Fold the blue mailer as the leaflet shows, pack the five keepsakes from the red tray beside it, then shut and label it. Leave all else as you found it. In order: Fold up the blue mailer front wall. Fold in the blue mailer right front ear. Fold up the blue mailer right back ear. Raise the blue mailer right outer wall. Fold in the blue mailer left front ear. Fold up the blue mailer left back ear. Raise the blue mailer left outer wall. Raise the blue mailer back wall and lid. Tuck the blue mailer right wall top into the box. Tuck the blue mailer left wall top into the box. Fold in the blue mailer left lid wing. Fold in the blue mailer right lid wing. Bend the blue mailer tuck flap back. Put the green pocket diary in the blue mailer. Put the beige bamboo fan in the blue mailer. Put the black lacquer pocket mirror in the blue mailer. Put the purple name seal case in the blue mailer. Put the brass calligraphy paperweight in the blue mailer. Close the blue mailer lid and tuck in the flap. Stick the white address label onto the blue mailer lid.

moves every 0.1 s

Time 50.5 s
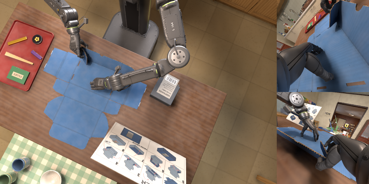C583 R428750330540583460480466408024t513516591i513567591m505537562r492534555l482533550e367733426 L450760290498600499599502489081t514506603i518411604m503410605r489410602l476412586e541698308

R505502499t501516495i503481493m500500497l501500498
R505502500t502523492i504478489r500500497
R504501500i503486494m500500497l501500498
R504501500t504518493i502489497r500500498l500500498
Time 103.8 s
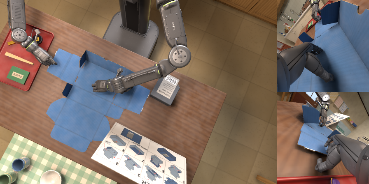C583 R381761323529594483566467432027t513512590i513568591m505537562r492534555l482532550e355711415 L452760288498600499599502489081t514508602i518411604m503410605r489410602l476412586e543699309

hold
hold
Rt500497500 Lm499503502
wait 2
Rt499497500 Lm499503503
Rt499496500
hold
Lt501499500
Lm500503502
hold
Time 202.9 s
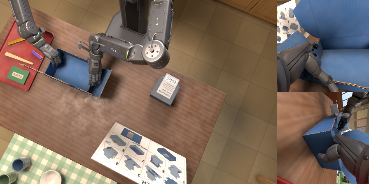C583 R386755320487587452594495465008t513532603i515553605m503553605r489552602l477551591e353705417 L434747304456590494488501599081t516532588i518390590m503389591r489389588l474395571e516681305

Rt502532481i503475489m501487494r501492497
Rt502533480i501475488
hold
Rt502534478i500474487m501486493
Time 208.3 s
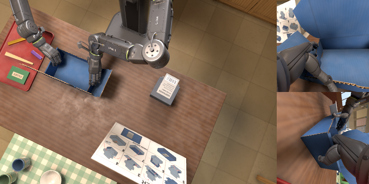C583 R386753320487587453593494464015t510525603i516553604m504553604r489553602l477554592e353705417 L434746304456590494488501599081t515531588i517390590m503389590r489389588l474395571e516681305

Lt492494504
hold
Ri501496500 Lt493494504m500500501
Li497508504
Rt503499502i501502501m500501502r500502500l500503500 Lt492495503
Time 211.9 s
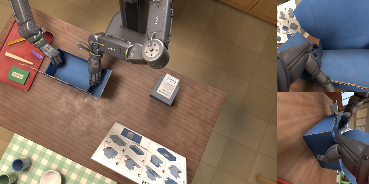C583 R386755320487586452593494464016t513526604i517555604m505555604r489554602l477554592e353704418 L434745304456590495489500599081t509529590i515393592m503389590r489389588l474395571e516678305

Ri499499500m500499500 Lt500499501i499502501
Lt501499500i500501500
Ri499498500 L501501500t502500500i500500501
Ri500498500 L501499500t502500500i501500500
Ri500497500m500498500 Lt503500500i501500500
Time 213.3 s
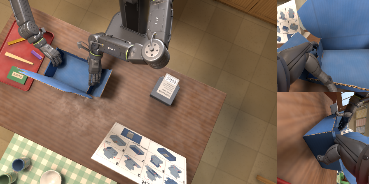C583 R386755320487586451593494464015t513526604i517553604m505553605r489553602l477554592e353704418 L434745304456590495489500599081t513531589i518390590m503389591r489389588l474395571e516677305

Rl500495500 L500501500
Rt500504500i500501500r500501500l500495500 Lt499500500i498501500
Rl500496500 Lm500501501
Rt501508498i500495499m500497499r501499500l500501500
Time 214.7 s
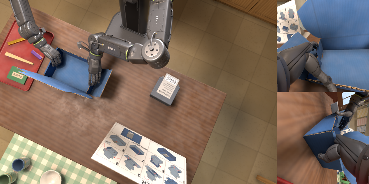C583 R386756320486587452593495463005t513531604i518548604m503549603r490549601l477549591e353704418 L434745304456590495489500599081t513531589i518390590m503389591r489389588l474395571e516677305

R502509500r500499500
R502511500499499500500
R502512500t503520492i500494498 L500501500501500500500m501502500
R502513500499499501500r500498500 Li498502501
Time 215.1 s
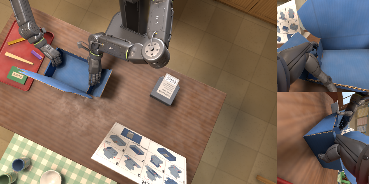C583 R386756320485587453593495463005t512531604i517548604m503549603r490549602l477549591e353705417 L434745304456590495489500599081t513531589i518390590m503389591r489389588l474395571e516678305

R502514500
hold
Rr500498499 Lt500500499
Rr500497499 L500501499
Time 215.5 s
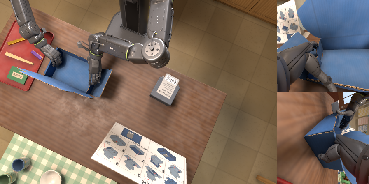C583 R386756320485587453593496462005t511531604i517548604m503549603r489548602l477549591e353705417 L434745304456590495489500599081t513531589i518390590m503390591r489389588l474395571e516678305

hold
hold
R501513499498499500500t502510497i500497499m500499500r500499500 Lt500500501m501500501
Rt501500500i500500501m500500501r501500500
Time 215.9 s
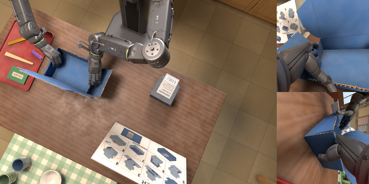C583 R386756320485587454593496463005t511531604i517547604m503549603r489548602l477549591e353705417 L435745304456590495489500599081t513531588i518390590m503390591r489389588l474395571e516678305

Rt500499500i500501500m500501500r500501500l500501500
Rt500499500i500502500m500502500r500502500l500502500 Li498501500
Rt500499500i500503500m500503500r500503500l500503500
Ri500502500m500502500r500503500l500503500 Lm501500500
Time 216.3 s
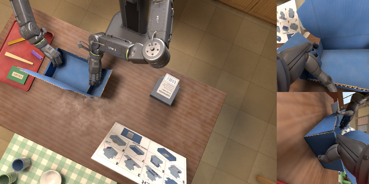C583 R387757320485588454593496463010t510527604i517549604m503550604r489550602l477551591e353705417 L435745304456590495489500599081t513531589i517391590m503390591r489389588l474395571e516678305

R500511500t501500499
Li499500500
hold
L499502500501501501500t500500499i499499500
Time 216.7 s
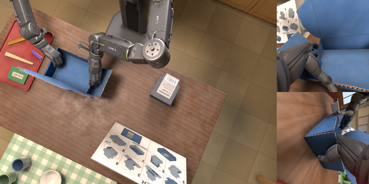C583 R387757320486588454593496463012t511526604i517550604m503551604r489552602l477553591e353705417 L435745304456590495489500599081t513531589i517391590m503389591r489389588l474395571e516678305

L499503500502501501500m501500499
Rt501502500
L499503499502501500500
Lt500500501i499501501
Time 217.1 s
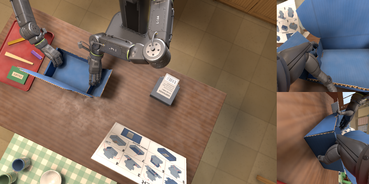C583 R387757320485588454593496463012t511526604i517550604m503551604r489552602l477553591e353705417 L435745304456589496489499599081t513531588i518389589m503389590r489389588l474395571e516678305

Lm501501501
hold
Rt500502499 Li499502502
Li499503502
hold
Lt499500500i498503502
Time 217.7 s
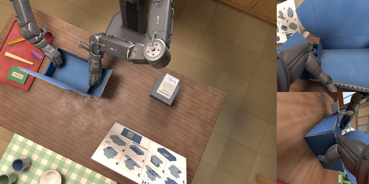C583 R387757320485588454593496463012t511526603i517550604m503551604r489552602l477553591e353705417 L435745304456590497490499599081t513531589i518389589m504389591r489389588l474395571e516678305

Rt501503500 Li498503502m500501501
R499510500t501499500i500502500m500502500r500503500l500504500
R499507500t502498501i500504501m500504501r500505500l500506500
R499503500497499500500t502497501i500505501m500504501 Li498503502
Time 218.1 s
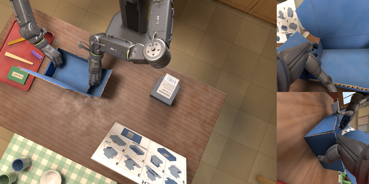C583 R387757320485588454593496463014t511525604i517552604m503553604r489554602l477556591e353705417 L435745304456590497490499599081t512531589i518389589m503390591r489389588l474395571e516678305

R499499500t501497501i500504501m500503501 L499504499
R500495500497498499500 L499505500i498503502
R500491500498498499500 L499506500t500500499m501500500
R501489500500499499500t500499500i500501500 L500506500i498504502
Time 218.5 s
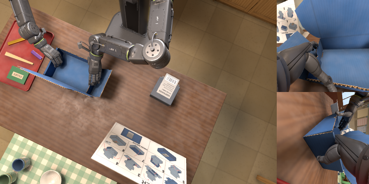C583 R386756320487587453593495464020t512523605i517556605m503556605r489557602l477558591e353705417 L434746304456590496490499599081t513532589i518389589m503390591r489389588l474395571e516678305

R501490500l500500501
Li498505503
Lt500500501
Li497505504m500499500
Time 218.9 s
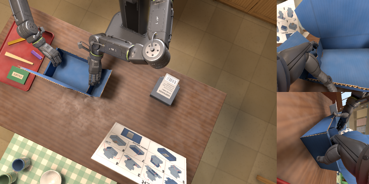C583 R386753320487587453593494464021t512522605i517556605m503556605r489557602l477559592e353704418 L434746304456590496490499599081t514531588i518389588m504390591r489389588l474395571e516678305

hold
Lt499499500
Li498506504
Li498506504m500501500
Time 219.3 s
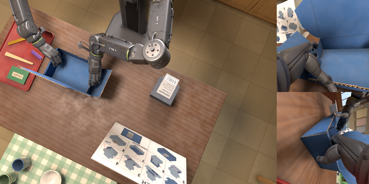C583 R386753320487587453593494464021t512522605i517556605m503556605r489557602l477558592e353704418 L434746304456590496490499599081t514532588i518389589m503388591r489389588l474395571e516678305

R501501500 Lt498499501i498506505
Lt499499501i498506505
hold
R501500500 Lt499499501
hold
Li498507504
Lt498499501
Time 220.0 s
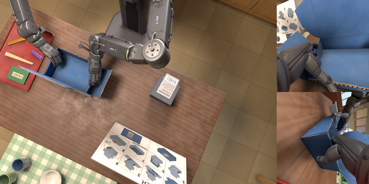C583 R387753320487587453593494464021t512522605i517556605m503556605r489557602l477558592e353704418 L434746304456590496490500599081t513531588i518389589m503389591r489389588l474395571e516678305

R499497499501500500500t500494500i500505500m500506500r500506500l500506500 L500498500
R497492499503500499500t500491500i500509500m500510500r500509500l500509500 L500485500e503487501
R497487498506500497500t500495500i500505500m500505500r500504500l500505500 L501472499501503499500t499499501e507474502
R499481498511500496500t500493500i500507500m500507500r500506500l500506499 L504462498499507498500i500500501e512467504
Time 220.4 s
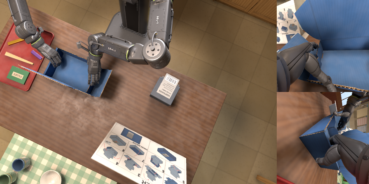C583 R385752320488589456593494464035t512516605i517563605m503563605r489564602l477566592e353703417 L434742304456590497490498600081t512531589i516395593m503389591r489389588l474395571e517675305

R502477497515500494500t500497500i500503500m500503500r500503500l500503499 L507463498496512496500t501501500i501496498e518470504
R504475496518500494500t500492500i500508500m500508500r500508500l500508500 L509472496494517495500i502495497e521476504
R505473495519500492500t500488500i500511500m500511500r500512500l500510499 L510480495493519494500t501501499
R506471495518500492500t500484500i500515500m500515500r500515500l500513497 L510485494493520494500i501498498
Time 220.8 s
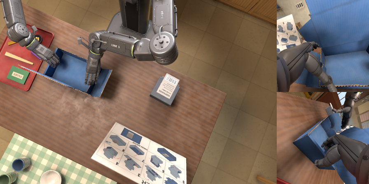C583 R386744319495596474593494463051t512508605i518571605m503571605r489572602l476574592e353701409 L436732302461592499508504600081t513531589i517391591m503389591r489389588l474395571e523665307

R507469495517500491500t500483499i500514500m500517500r500516500l500512495 L510487495493520493500
R507468495517500491500t501487498i500510499m500513500l500510495 L511487495492521493500
R506474496514500492500i500507499m500508500r500507500 L510487495492521493500
R504484498509500495500r500504500 L510487495492520494500e520487506
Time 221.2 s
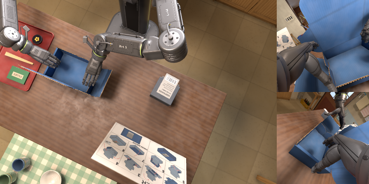C583 R388734318506600493592492462080t513491603i518587605m503589605r489588602l477586587e355698400 L440727300468595499532512594081t513531589i518390590m503389591r489389588l474395571e531661308

R502493499t500499500 L510488495493520494500e518487507
L510488496493520494500e518487508
L510488496493520494500e517488508
L510487496492520494500
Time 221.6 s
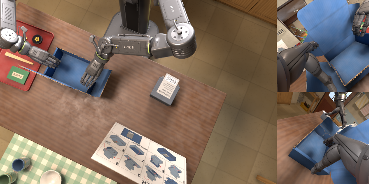C583 R389732317508600497592491461080t513489603i518589604m503589605r489590602l477586587e356697399 L443724299475597498554516582081t513531589i518390590m503389591r489389588l474395571e537657311

L510487495492520493500
L510487495492520493500e516494506
L510487495493520493500e517499505
L510487495493520494500e517503504
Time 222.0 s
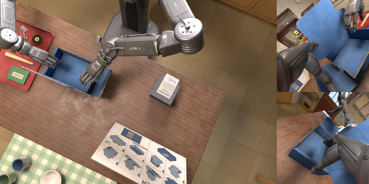C583 R389732317508600497592491461080t513490603i518589604m503589605r489590602l477586587e356697399 L447719297482598494574518565081t513531589i518390590m503389591r489389588l474395571e543654313

L508489496494517495500e513501504
R501499501 L506493498496511497500e507501502
hold
hold
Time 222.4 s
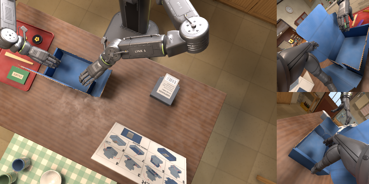C583 R389732317508600497592491461080t513490603i518589604m503589605r489590602l477586587e356697399 L449717295485599491584517552081t513531589i518390590m503389591r489389588l474395571e547654314

hold
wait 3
R501498502 L501499502
hold
hold
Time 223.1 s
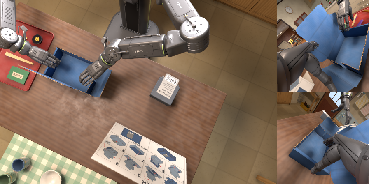C583 R389732318508600497592491461080t513490603i518589604m503589605r489590602l477586587e355697399 L449717296485599491584517552081t513531589i518390590m503389591r489389588l474395571e547654314

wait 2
Lt500499500i500501501
Lt500496505i500505506m500503503r500501501
Lt501490510i500512511m500510508r500506505l500502502
Lt500483512i500519513m500516512r500513510l501507508
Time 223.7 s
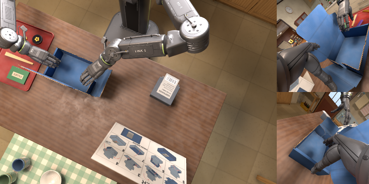C583 R389732318508600497592491461080t513490603i518589604m503589605r489590602l477586587e355697399 L449717296485599491584517552081t513525596i518397597m503395596r489393591l474397573e547654314

Lt501484509m500517511r500516511l501510510
Lt499488506i500510505m500512507r500511508l501512510
Lt500494503r500509505l501508506
Lt499498501
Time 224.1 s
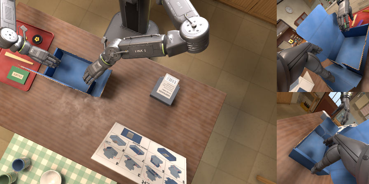C583 R389732318508600497592491461080t513490603i518589604m503589605r489590602l477586587e355697399 L449717296485599491584517552081t513511603i518410604m503410605r489407601l476410584e547654314

Ll501503502
R503501500500504500500 L502500500499503501500t500495501i500506501m500506500r500507501l501506504
R509503498501512501500 L504502498499510502500t500489501i500511501m500512500r500512500l501510506
R514504497502518502500e497496505 L506504495498516504500t500492501i500507501m500512500r500512500e515514500
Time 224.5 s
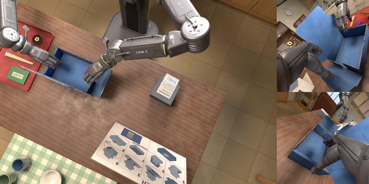C583 R390733317507600497589492454080t513490603i518589604m503589605r489590602l477586587e355697399 L449717295484598491587518546072t513503604i518419605m503418605r489418602l477417589e548655315

R516505496502522502500 L509505493498520506500t500494500i500505500m500505500r500505500l500503501e519519501
R517505495502523502500 L514506491498520508500t500495500i500503500r500502500l500502501e524525502
R517505495501523502500 L520506489497519509500t500481500i500511500m500504500e527528504
R517505495501523502500 L528507486497517512500t500495500i500502500m500502500
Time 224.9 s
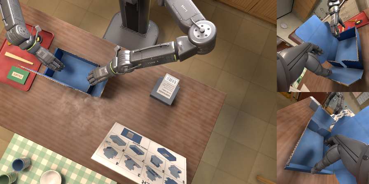C583 R396735315503600498573496432080t513490603i518589604m503589605r489590602l477586587e354695401 L454719292474596494593527525054t513491605i518426605m503423605r489422602l477420590e556662315

R517505495501524502500 L538507482496515514500t500503500i500499500m500501500
R518507495501524501500 L545512480496513517500
R518511495501523501500 L549520480497511518500
R517520495501522501500 L543532484497508519500
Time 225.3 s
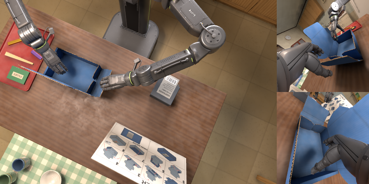C583 R401738313501600499552499414080t513490603i518589604m503589605r489590602l477586587e355695400 L468724285455589496589545510062t513498605i518423605m503423605r489422602l477421590e571681321

R514532496501519501500 L528545490497506518500
R510543497501515501500 L515545495498504514500
R506550499e507521494 L505531499
R502547501e506518496 L501513501499501504500
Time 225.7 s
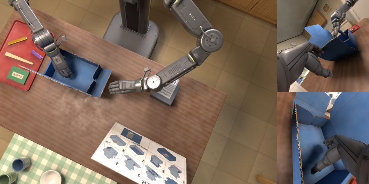C583 R405753312500600501537501407080t513490603i518589604m503590605r489590602l477586587e357700397 L473737283442581497581558505063t513498605i518423605m503423605r489422602l477421590e575695326

R500536502
R500523503
R500513502
R499509503
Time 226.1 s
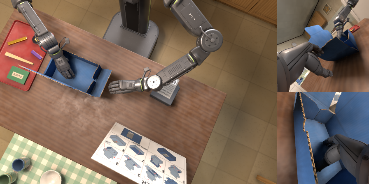C583 R405759312500600499537500407080t513490603i518589604m503590605r489590602l477586587e358704397 L473737283441581496581559505063t513498605i518423605m503423605r489422602l477421590e575696326

R499511503
R499512503m501500501
Rm501499502
R499511502
Rm501498503
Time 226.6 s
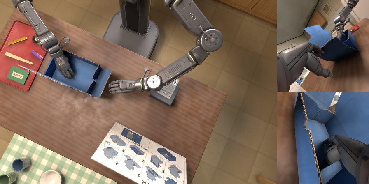C583 R405760312500600497537497407080t513489603i518589604m503591604r489590602l477587587e358704398 L473737284441581496581559504063t513498605i518423605m503423605r489422602l477421590e574696326

hold
Rm501498503
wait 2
Rm501497503 L499500499
L498501499
hold
L498500499
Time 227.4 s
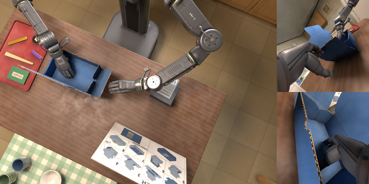C583 R405760312500600496537496407080t513489603i518589604m503590605r489590602l477587586e357705398 L472737283441581496581559504063t513498605i518423605m503423605r489422602l477421590e574697326

hold
L499500499
Rm501497502
L498501500
Rm501496502 L489501503500504501500e494510497
L478502507500508502500e486519493
L469501510501511503500e480523490
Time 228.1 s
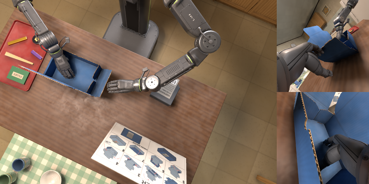C583 R405760312500600496537497407080t513489603i518589604m503590605r489590602l477587586e357705398 L469737284440580499580560501063t513498605i518423605m503423605r489422602l477421590e572699324

L465500512501513502500e474523487
L464499513500514501500e471523487
L463498513500514500500e468521486
L463499513500514501500e467517486
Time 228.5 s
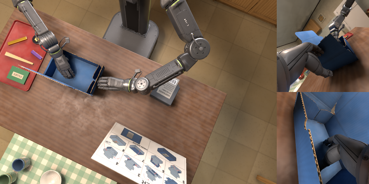C583 R405760312500600496537497407080t513489603i518589604m503590605r489590602l477587586e358704398 L457737289439579509578561489063t513498605i518423605m503423605r489422602l477421590e563707320

L464502512501514501500
L465506512501513502500
Rm501496502 L467509511501513502500i500499500
L470511511500511502500
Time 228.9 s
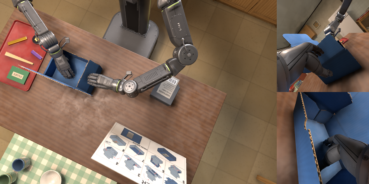C583 R404760312500600496537497407080t513489603i518589604m503590605r489590602l477587586e357705398 L446738293440578519574563477062t513498605i517424605m503423605r489422602l477421590e550712316

L474512510499509501500
Rm501496502 L478511510496506496500
L482509509491503490500
Rt500501500 L487506507487501486500e492476488
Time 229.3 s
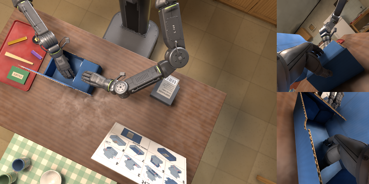C583 R405760312500600496537497407080t513489603i518589604m503590605r489590602l477587586e358705398 L438742297444580521574560468063t513498605i517422605m503423605r489422602l477421590e542714313

L492505506484500485500t500499500i500502500m500502501r500503500l500502501
Rm501495502 L497506504483499488500t500493500i500508500m500509501r500508500l500507502
L500509503484499492500t500489500i500512500m500512500r500513500l500511501
Rt499502501 L502511502485499496500t500489500i500512500m500512500r500512500l500511501
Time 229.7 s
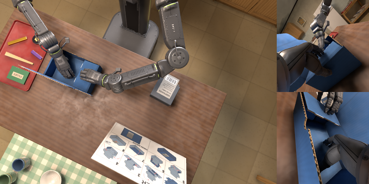C583 R404760312500600497537497407080t513489603i518589604m504591605r489590602l477587586e358705398 L437744298457590505581542459053t513494605i517428605m503428606r489429602l477428592e542706310

L503513501487499498500t500495500i500502500m500500499r500502500l500502500
L503515501487499500500t501496500
L503516501488499501500t501492499i500504499m500501499r500499500l500500499
Rt500502500 L503516501489499501500t501494500i500507500r500504500l500504500
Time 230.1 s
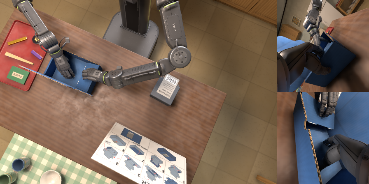C583 R404760312500600497537497407080t513489603i518589604m503590605r489590602l477587586e358705398 L438748298457590490582534455046t513488605i517430605m503430605r489432602l477431592e544705311

Rm501494503 L503516500490499500500r500505500l500505500
L502517500490499500500t500495500i500507500m500504500r500505500l500505500
Rt500503501 L501517500490498499500t500495499r500504500l500504500e501495499
Rt500504501 L500516501492498497500t500494499i501507499m500504500r500504500l500503500
